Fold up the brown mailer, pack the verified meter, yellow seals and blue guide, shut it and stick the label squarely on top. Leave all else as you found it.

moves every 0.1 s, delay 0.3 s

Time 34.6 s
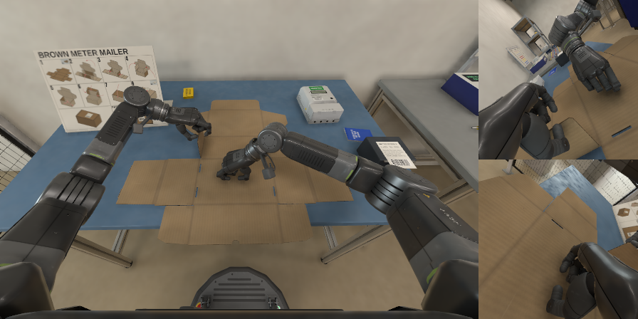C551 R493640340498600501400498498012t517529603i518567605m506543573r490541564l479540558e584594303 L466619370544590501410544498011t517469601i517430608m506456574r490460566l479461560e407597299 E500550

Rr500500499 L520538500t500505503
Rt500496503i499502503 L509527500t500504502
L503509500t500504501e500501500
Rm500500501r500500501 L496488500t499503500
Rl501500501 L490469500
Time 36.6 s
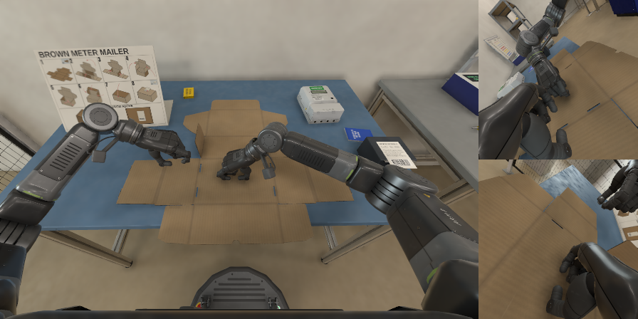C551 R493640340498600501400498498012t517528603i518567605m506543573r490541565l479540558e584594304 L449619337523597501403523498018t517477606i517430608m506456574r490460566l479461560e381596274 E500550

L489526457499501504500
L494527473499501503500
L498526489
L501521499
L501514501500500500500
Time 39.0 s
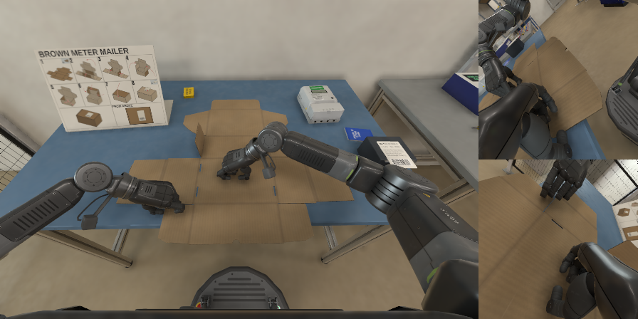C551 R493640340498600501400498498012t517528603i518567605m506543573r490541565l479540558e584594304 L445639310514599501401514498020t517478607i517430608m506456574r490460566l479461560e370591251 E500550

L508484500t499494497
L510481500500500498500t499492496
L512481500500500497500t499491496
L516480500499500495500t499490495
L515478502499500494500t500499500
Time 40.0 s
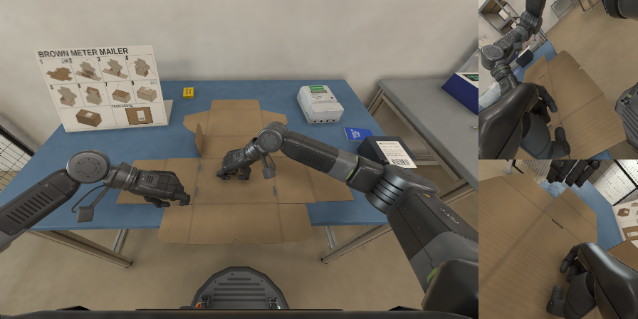C551 R493640340498600501400498498012t516528603i518567605m506543573r490541565l479540558e584594304 L453625310522597501403522498016t516474605i517430608m506456574r490460566l479461560e370591254 E500550

L542504502500500483500
L540516502500500489500
L536524502500500495500
Rm500500501 L528533501
L519537501
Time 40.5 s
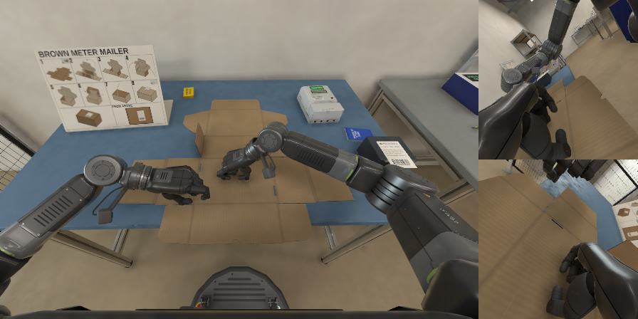C551 R493640340498600501400498498012t516528603i518567605m506543572r490541564l479540558e584594304 L472619310549587501413549499018t516476606i517430608m506456574r490460566l479461560e378603256 E500550

L510527500
Rr500500501 L503508501
L496484501
L490466502
L484456501500500502500
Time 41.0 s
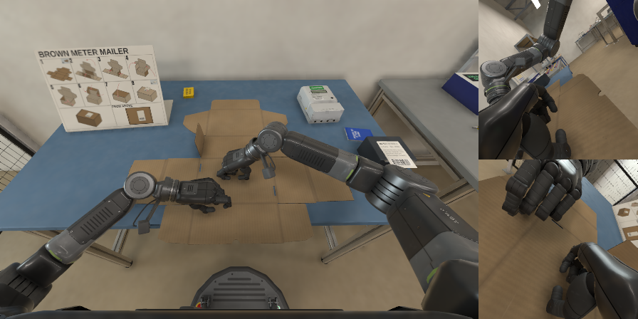C551 R493640340498600501400498498012t516528603i518567605m506543573r490541564l479540558e584594304 L484633310553585500415553499018t516476606i517430608m506456574r490460566l479461560e387614256 E500550

L479455501500500504500e478472509
L473461502500500508500
L467467505500500511500
L459480512499500512500
L452492518499500510500
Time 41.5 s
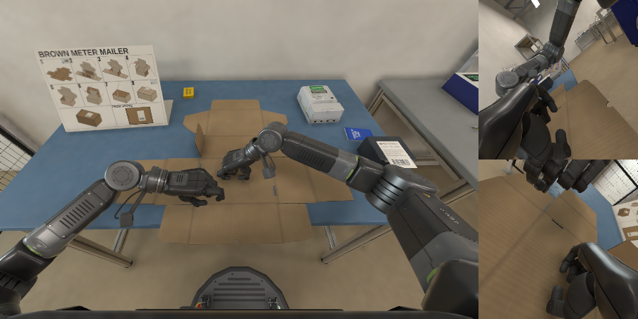C551 R493640340498600501400498498012t516528603i518567605m506543573r490541565l479540558e584594304 L478619310551586501414551499018t516476606i517430608m506456574r490460566l479461560e381606259 E500550

L448499523499500508500
L448501524500500508500
L448502525500500508500
L448504524500500508500
L449510523499501507500
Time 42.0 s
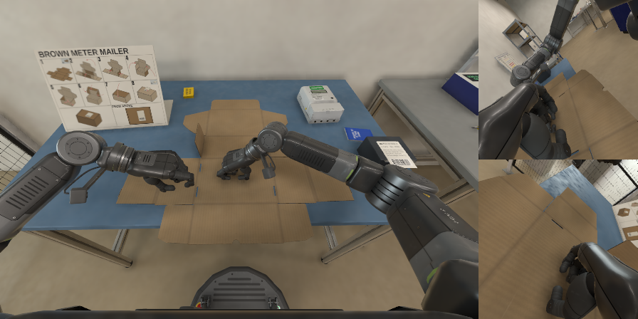C551 R493640340498600501400498498012t516528603i518567605m506543573r490541565l479540558e584594304 L457610315536593501407536498018t516476606i517430608m506456574r490460566l479461560e372593259 E500550

L450516523499500507500
L453522523500500506500
L454525523500500506500
L455527522500501506500
L455528522500500506500
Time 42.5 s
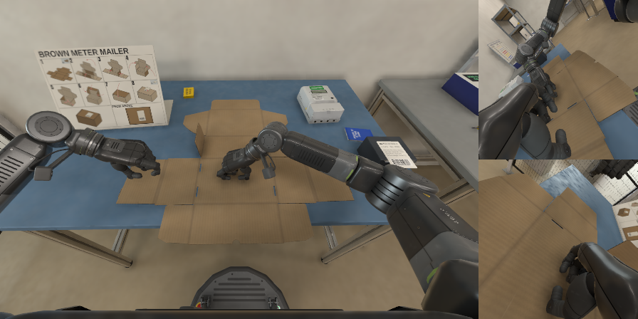C551 R493640340498600501400498498012t516528603i518567605m506543573r490541565l479540558e584594304 L431614326525597500403525498018t516476606i517430608m506456574r490460566l479461560e370587259 E500550

L460529520500500506500
L466530517500500505500
L480529510e506504508
L492527504500500502500e504504503
L499520501
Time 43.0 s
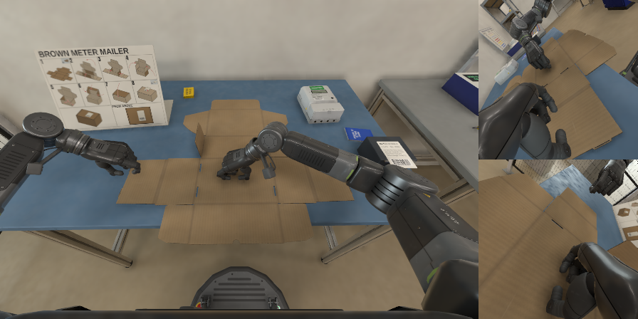C551 R493640340498600501400498498012t516528603i518567605m506543573r490541565l479540558e584594304 L408627336517599501401517498018t516476606i517430608m506456574r490460566l479461560e372589264 E500550

L501512501
L501505501
hold
hold
hold
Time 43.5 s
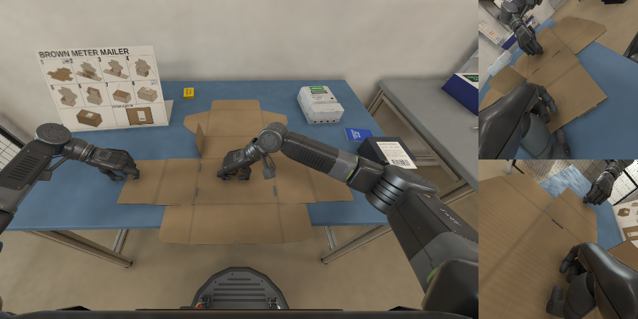C551 R493640340498600501400498498012t517528603i518567605m506543573r490541565l479540558e584594304 L403639339514599500401514499018t516476606i517430608m506456574r490460566l479461560e375592267 E500550

R504514499 L510485495
L521472488
L534473478
L542487470
L547496465
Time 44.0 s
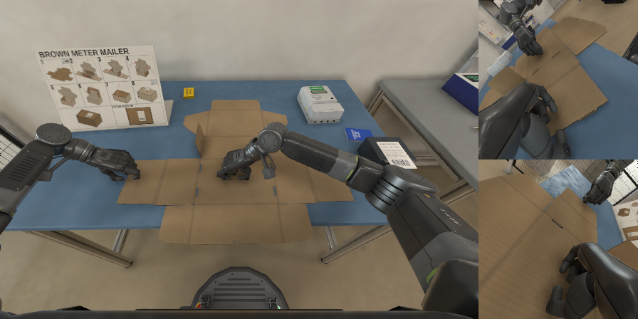C551 R493640340498600501400498498012t517528603i518567605m506543573r490541565l479540558e584594304 L405636337514599500401514499018t516476606i517430608m506456574r490460566l479461560e374592266 E500550

L547498465
L547498466
L547499466e494493486
L544503468
L538509473
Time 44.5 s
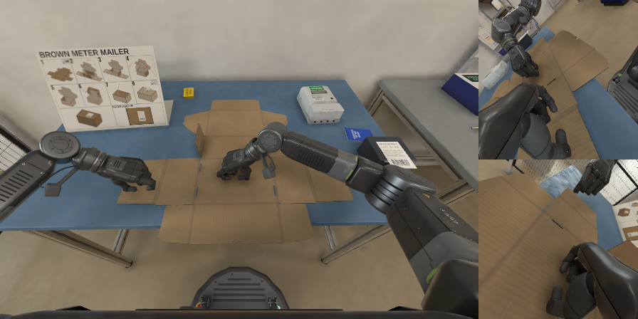C551 R493640340498600501400498498012t517528603i518567605m506543573r490541565l479540558e584594304 L425631323513599501401513499018t516476606i517430608m506456574r490460566l479461560e369588255 E500550

L525516483
L511520494
L503519500
L501513502
L501506502
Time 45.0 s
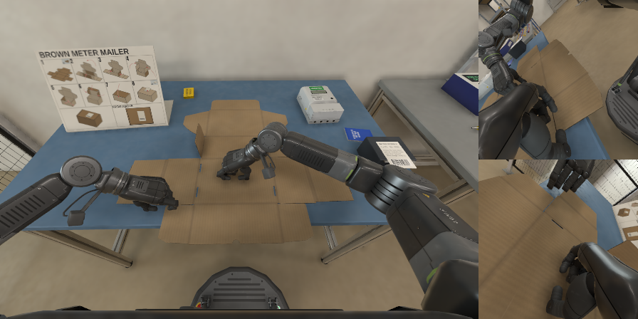C551 R493640340498600501400498498012t517528603i518567605m506543573r490541565l479540558e584594304 L442634310514599501401514499018t516476606i517430608m506456574r490460566l479461560e368588250 E500550

hold
hold
hold
L504500501
L507500501
L510500501
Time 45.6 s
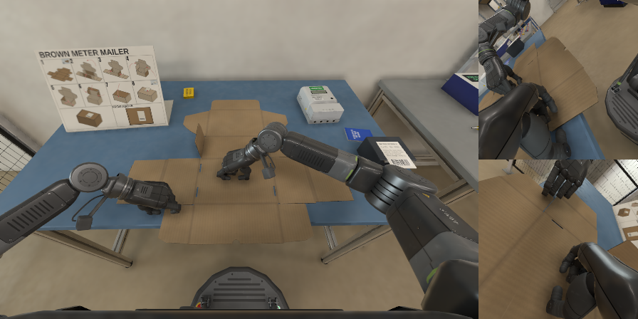C551 R493640340498600501400498498012t517528603i518567605m506543573r490541565l479540558e584594304 L442639310514599501401514499018t516476606i517430608m506456574r490460566l479461560e369590250 E500550

L511499502
L511500502
L511499502t500499500
L510498501
L508495500t499496499
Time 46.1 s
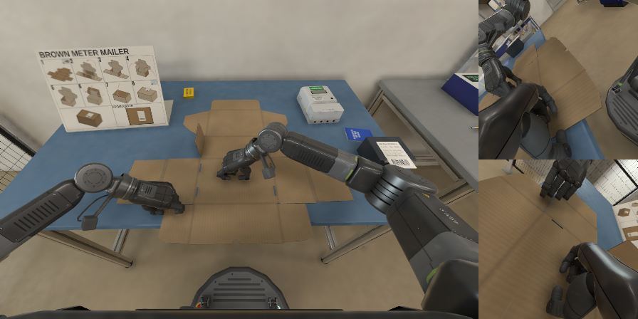C551 R493640340498600501400499498012t517527603i518566605m506543573r490541565l479540558e584594304 L445639310514599501401514498020t517478607i517430608m506456574r490460566l479461560e370592251 E500550

L508490500
L508484501t499493497
L510481501500500498500t499492496
L512481501500500497500t499490495
L516479501499500495500t499489495
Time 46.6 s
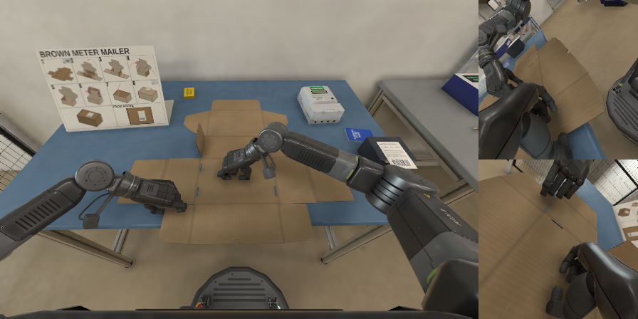C551 R493640340499600501400499498013t517527603i518566604m506543573r490541565l479540558e585594304 L447636310513599501401513498023t517482609i517430608m506456574r490460566l479461560e371592252 E500550

L520477501499500493500t499488494
L527476501499500489500t499488495
L533477501500501485500t499488496
L540484501500501482500
L543491502500501481500t500494500
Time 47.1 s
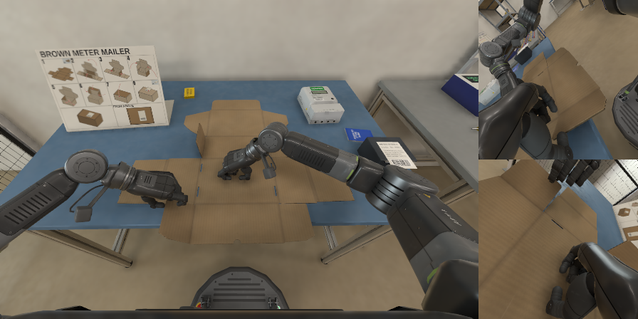C551 R494640341499600501400499498013t517527603i518566604m506543573r490541565l479540558e585594304 L451626310519598501402519498021t517479605i517430608m506456574r490460566l479461560e371591254 E500550

L543500502499500481500t500500502
L542506502499500482500t500503504
L540517501500500488500t500505504
L537525501500500494500t500506504
L528534502t500506503
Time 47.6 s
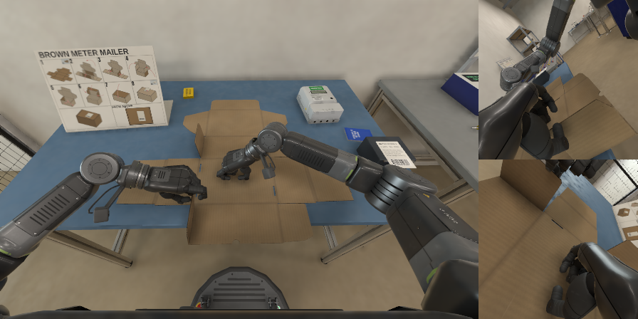C551 R493640340498600501400498498012t516528603i518567605m506543573r490541565l479540558e584594304 L470619310546589501411546499009t517468602i517430608m506456574r490460566l479461560e376600256 E500550

L519537502t500506502
L510527501
L503509501t500504501
L496488501
L491470501
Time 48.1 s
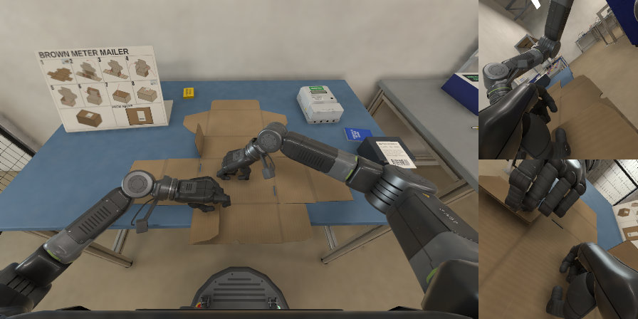C551 R493640340498600501400498498012t517528603i518567605m506543573r490541565l479540558e584594304 L484632310553585501415553499017t516475607i517430608m506456574r490460566l479461560e387613256 E500550

L484457502500500501500t501502500
L479456502500500504500
L473460502500500508500t501499499e476468510
L467467504500500511500t500498499
L458479512499500511500
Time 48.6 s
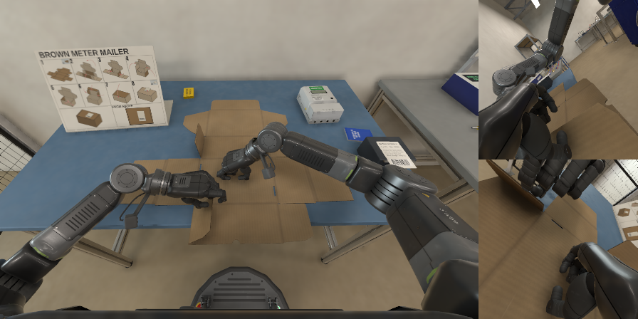C551 R493640340498600501400498498012t517528603i518567605m506543573r490541565l479540558e584594304 L479621310551586501414551499020t517478607i517430608m506456574r490460566l479461560e384610258 E500550

L451491519499500509500
L448499524499500508500
L447501524500500508500
L448502525500500508500
L448504524499500508500
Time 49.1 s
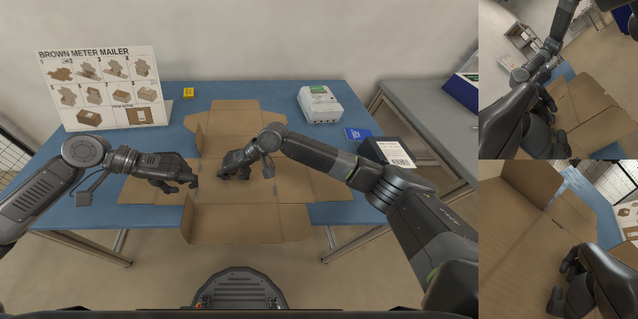C551 R493640340498600501400498498012t517528603i518567605m506543573r490541565l479540558e584594304 L460610315537593501407537498019t517477606i517430608m506456574r490460566l479461560e374595260 E500550

L449510524499500508500
L451516523500500507500
L452523523500500507500
L453526523500500506500
L454527523499500506500
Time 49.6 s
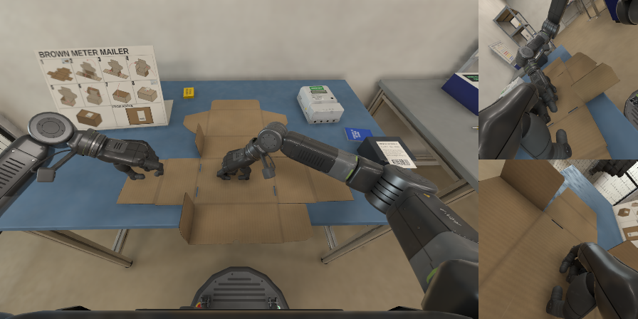C551 R493640340498600501400498498012t517528603i518567605m506543573r490541565l479540558e584594304 L434613325526597501403526498019t517477606i517430608m506456574r490460566l479461560e370588259 E500550

L455528522500500506500
L460529520500501505500
L466531516500500505500
L480529511
L492526505500500502500
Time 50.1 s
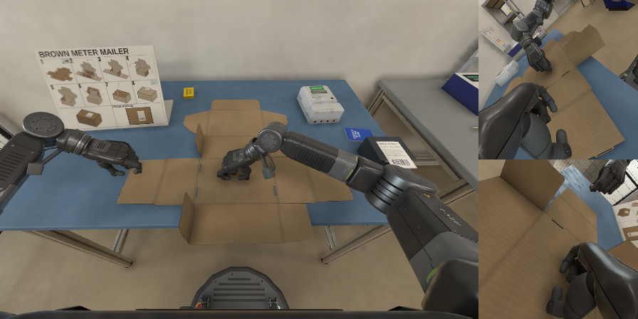C551 R493640340498600501400498498012t517528603i518566605m506543573r490541565l479540558e584594304 L410626336517598501402517498019t517477606i517430608m506456574r490460566l479461560e372589263 E500550

L500520502
L501512501e500501500
L501505501
hold
hold
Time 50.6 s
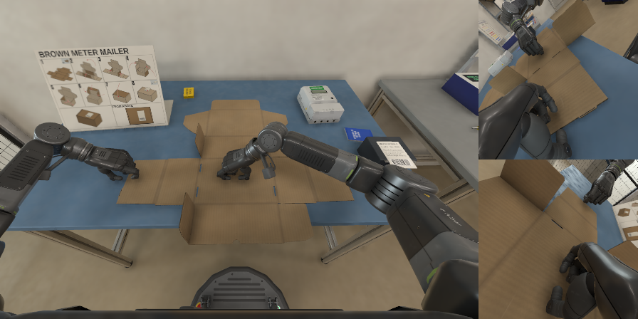C551 R493640340498600501400498498012t517528603i518566605m506543573r490541565l479540558e584594304 L403638339514599500401514498019t517477606i517430608m506456574r490460566l479461560e375592267 E500550

L505500501
L508500501
L511500501
L510500501
L511500501
L512500501
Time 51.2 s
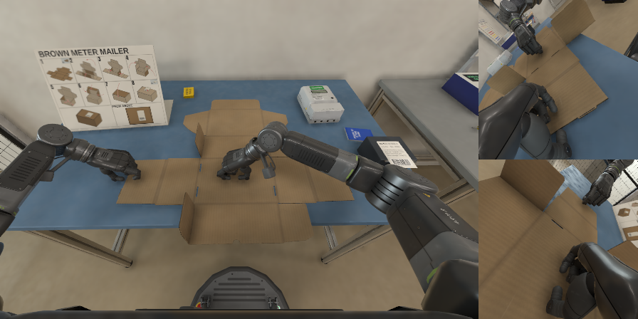C551 R493640340498600501400499498012t517528603i518566605m506543573r490541565l479540558e584594304 L404639339514599500401514498019t517477606i517430608m506456574r490460566l479461560e375592266 E500550

L511498501t500497500
L509495501t500495499
L509489501t500494498
L509482501t500492496
L511475501t500490495
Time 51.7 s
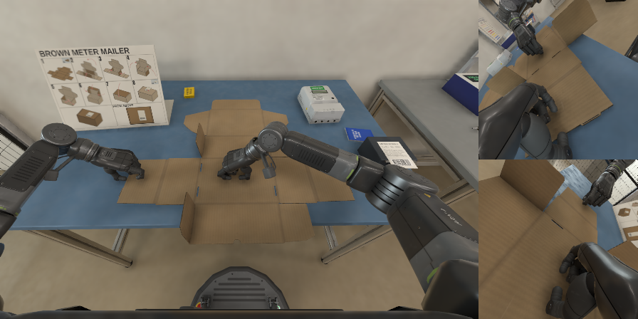C551 R494640340499600501400499498013t517527603i518566604m506543573r490541565l479540558e585594304 L407638339513599501401513498023t517481608i517430608m506456574r490460566l479461560e375592266 E500550

L514472501500501498500t500489495
L519470501500501495500t500488495
L524469501500501493500t500488495
L530470501499500491500t500487495
L535473501499500489500t500488496
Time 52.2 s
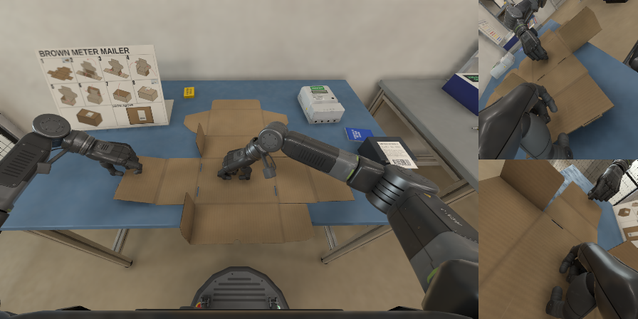C551 R494640340499600501400499498013t517527603i518566604m506543573r490541565l479540558e585594304 L409629339514599501401514498024t517482608i517430608m506456574r490460566l479461560e374590267 E500550

L539478502499501487500
L540483502500501486500
L541489502500501486500t501498501e508511504
L539493502500500487500t500502503
L529499502499500496500t500504504
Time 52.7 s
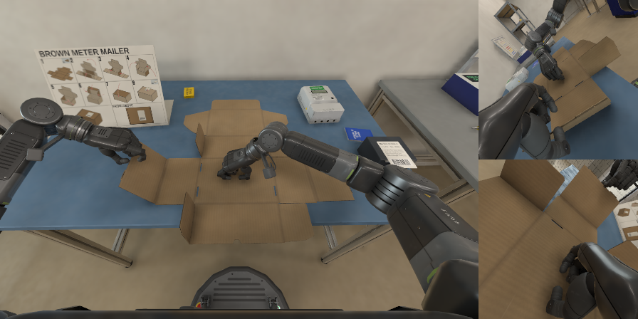C551 R493640340498600501400498498012t516528603i518567605m506543573r490541565l479540558e585594304 L421614339528596501404528498013t516471602i517430608m506456574r490460566l479461560e375590269 E500550

L517504502499500505500t500506505
L507505502500500508500t500507505
Lt500506504
Lt500504502
hold
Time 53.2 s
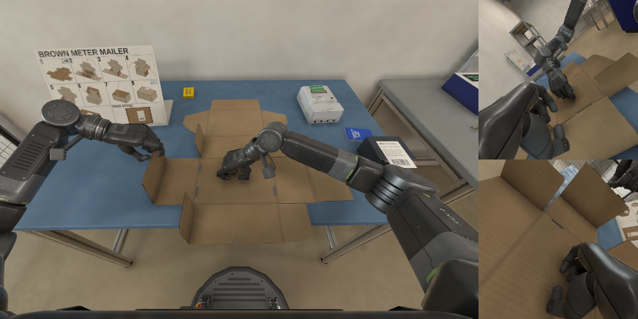C551 R493640340498600501400498498012t516528603i518567605m506543573r490541565l479540558e584594304 L435611339538593501407538498013t517471604i517430608m506456574r490460566l479461560e377593271 E500550

hold
hold
hold
L502501501t500500499
Lt500499499
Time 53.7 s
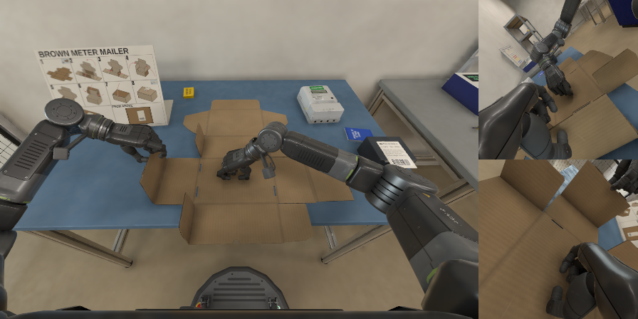C551 R493640340498600501400498498012t517528603i518566605m506543573r490541565l479540558e584594304 L435611339534594501406534498020t517478608i517430608m506456574r490460566l479461560e377593271 E500550

Lt500499499
Lt500499499
hold
Lt500498499
Lt500499500i500505500
hold
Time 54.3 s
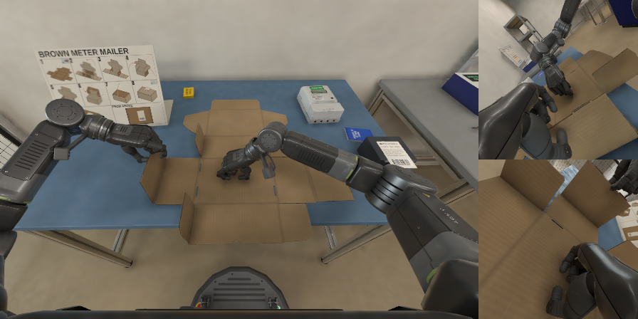C551 R493640340498600501400498498012t517528603i518566605m506543573r490541565l479540558e584594304 L436612339534594501406534498019t517477607i517430608m506456574r490460566l479461560e377593271 E500550

Li500505500
Li501505500
Li501505500
Li501506500
Li500506500
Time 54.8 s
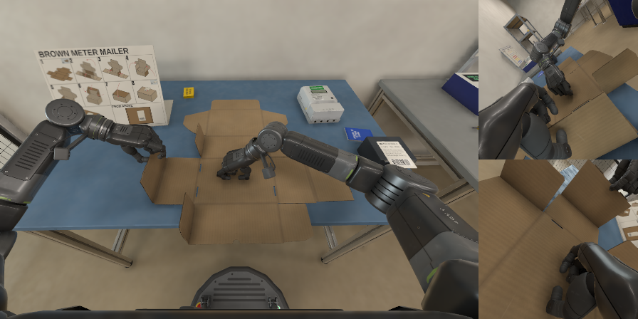C551 R493640340498600501400498498012t517527603i518566605m506543573r490541565l479540558e584594304 L436612339534594501406534498016t517477607i517435608m506456574r490460566l479461560e377593271 E500550

Li500506500
Li500506500
Li501506500
Lt500498499i500502498
Lt501492497i502506495m500500498r500500498l500500498
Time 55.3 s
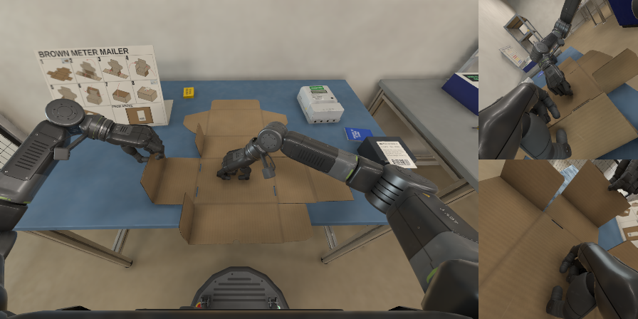C551 R493640340498600501400498498012t517528603i518566605m506543573r490541565l479540558e584594304 L436612339534594501406534498012t517476607i518444609m506456574r490460566l479461560e377593271 E500550

Lt501485495i502510492m500500497r500500497l500500497
Lt502482493i503513490m500500497r500500497l501500497
Lt502487495i502509494m500500497r500500497l501499497
Lt502484493i503515491m500500497r500500497
L504492501499500503500t502486493m500500497r500500497l500500498
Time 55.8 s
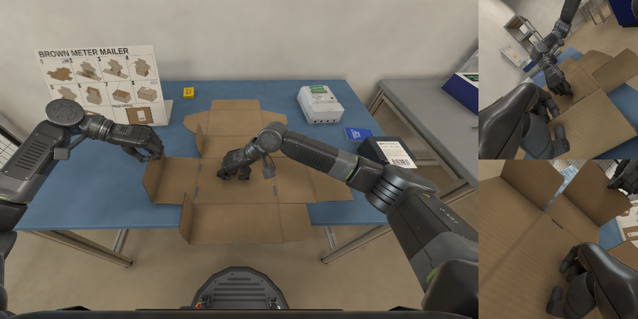C551 R493640340498600501400498498012t517527603i518566605m506543573r490541565l479540558e584594304 L436612339534594501406534498001t517469605i520451605m506456572r490460564l479461558e377593271 E500550

L507479501499500509500i504517488m500500497r500500497l500500498
L512468501500501513500t502486491i504517487m500500497l500500498
L517464501500501514500t502486490m500500497r500499497l500499498
L522466501500500513500
L526469501500500513500m500500497l500499498
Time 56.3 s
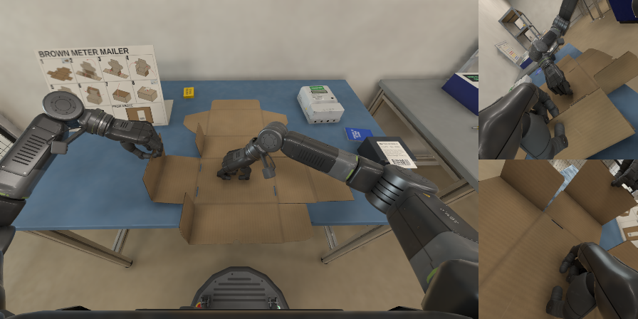C551 R493640340499600501400499498012t517527603i518566604m506543573r490541565l479540558e584594304 L436607339527596501404527498000t517466607i519450607m506456567r490460560l479460554e377591273 E500550

L530474501500500512500m500499498r499499499
L534478501499501511500
L533488501499500512500
L530500501500500516500r500499499l500499499
L520514501500500519500
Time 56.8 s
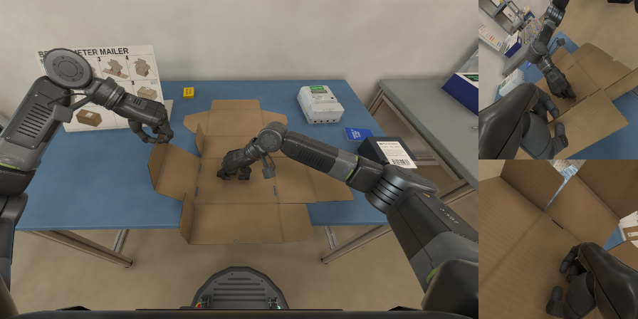C551 R493640340498600501400498498012t517527603i518566604m506543573r490541565l479540558e584594304 L446593340505600501400505498000t517466607i520451607m506455563r490459557l478459552e382583286 E500550

L508525500500501519500
L498533500500500518500
L493537500500500516500
L493538500499500514500
L494538500499501512500
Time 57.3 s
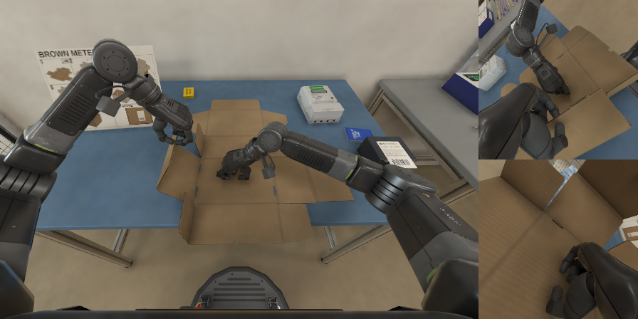C551 R493640340498600501400498498012t517528603i518567605m506543573r490541565l479540558e584594304 L454597340476597500403476498000t517466607i520451607m506455563r490458556l478458551e391579298 E500550

L496538500499501511500
L497539500500501510500
L500539500500501510500
L502539500500500509500
L504531500499500507500
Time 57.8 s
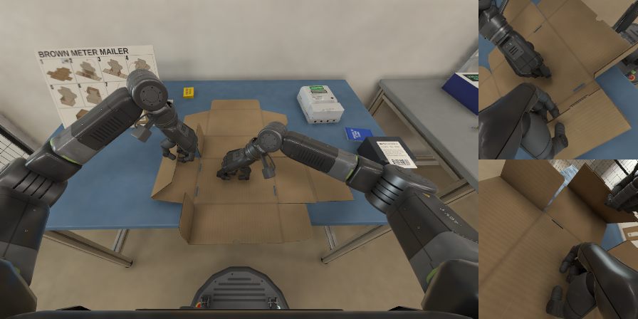C551 R493640340498600501400498498012t517528603i518566605m506543573r490541565l479540558e584594304 L450614340454589499411454498000t517466607i520451607m506455563r490458556l478458551e393583298 E500550

L503518500
hold
hold
hold
L495499500500501497500t501489495i503512491r500499500
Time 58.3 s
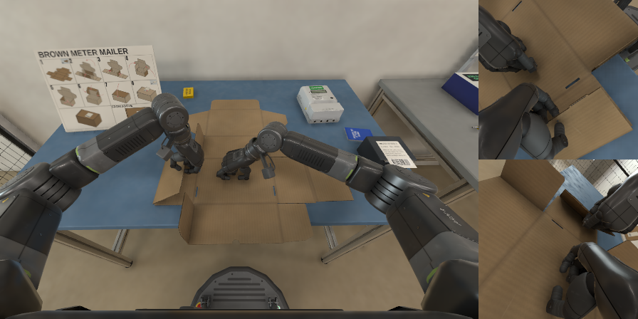C551 R492640340498600501400498498012t517528603i518567605m506543573r490541565l479540558e583594304 L450627340444583499417444498000t517466606i520450607m506455563r490458556l478458551e397587299 E500550

L492495500500501495500t500496498i501505497
L490492500499500494500t500501500i500500501r500501500
L489492501499500493500t500502500i500499501r500501500
L488491501499500493500t501503500i500498501
L488489501500500492500t500503500
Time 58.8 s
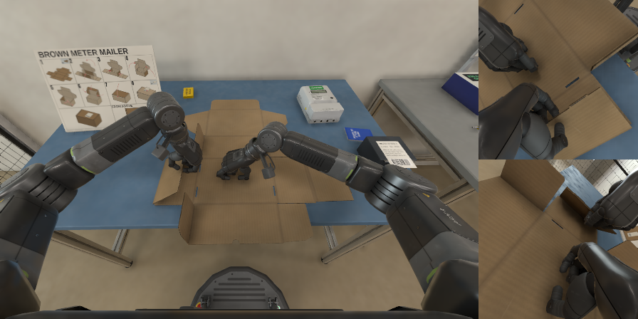C551 R492640340498600501400498498012t517528603i518567605m506543573r490541565l479540558e583594304 L449625340447584500416447498000t517466607i519450607m506455563r490457556l478458551e395587298 E500550

L489486501500500492500t500506501i499493500m500500502r500500501l500501501
L488485501500500492500t499510500i498485499m500501506r500502503l501503503
L487483500499500491500t499514500i498483499m500502507r500501506l500501504
L485481500500500490500t499514500m500501507r500501504l501502504
L483476501500500489500t499510498i499494500m500500505r500500503l501501505
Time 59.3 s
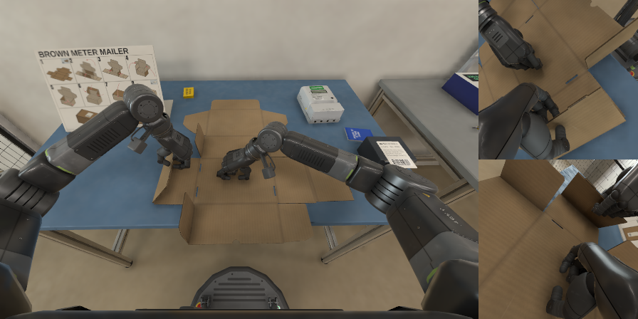C551 R493640340498600501400498498012t517528603i518567605m506543573r490541565l479540558e584594304 L444620340457590500410457498006t517472607i519445608m506455564r490458557l478458551e389585293 E500550

L482472501500500488500t500501499m500500504r500500502l500500503
L481468501499500488500t500497499r500500502l500500503e484486487
L482468501500500488500t500496499r500500502
L488477501r500500502
L496490501500500497500t500497500r500500502l501500501
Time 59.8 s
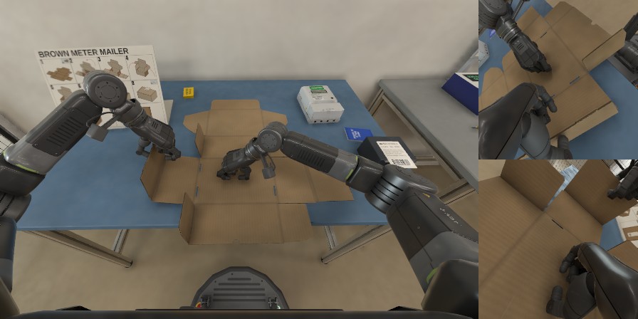C551 R493640340498600501400498498012t517528603i518567605m506543573r490541565l479540558e584594304 L437609339474597500403474498026t516484607i517430607m506457573r490460562l478461557e382582287 E500550

Lt501497500r500500502
Lt501496500
Lt501496500
Lt500498501i500499502m500500501
Lt501504509i499492511m499499512r500501505l500501501
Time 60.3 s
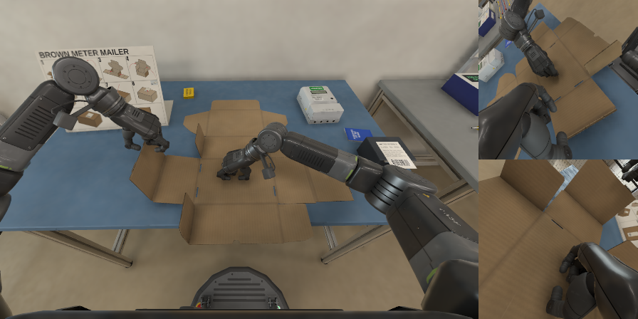C551 R493640340498600501400498498012t517528603i518566605m506543573r490541565l479540558e584594304 L433602339483599500402483498021t517479606i517430607m506457574r490460565l479461559e378579284 E500550

Lt501517516i501479517m498489532r499499525l501502514
Lt499529516i502473515m498460547r496474550l499491538
Lt500529508i504477506m498440538r496443550l493459547
Lt498520501i504489500m499448519r498441531l492436529
Lt498509498i503494498m500475502r500456507l492445506
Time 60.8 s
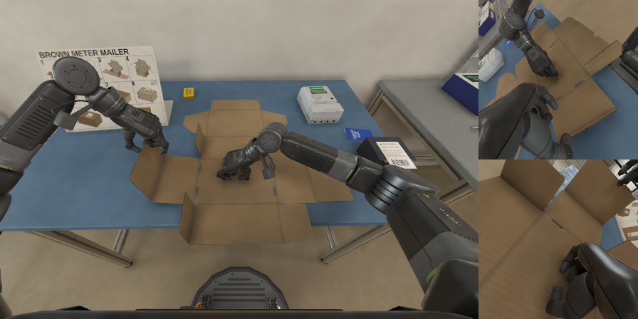C551 R493640340498600501400498498012t517527603i518566605m506543573r490541565l479540558e584594304 L433602339483598500402483498038t518487619i516415622m505453596r490462581l480463567e378579284 E500550

Lm500490499r501483498l499473495
Lr501491498l500490496
Ll501496498
hold
Ll500498499
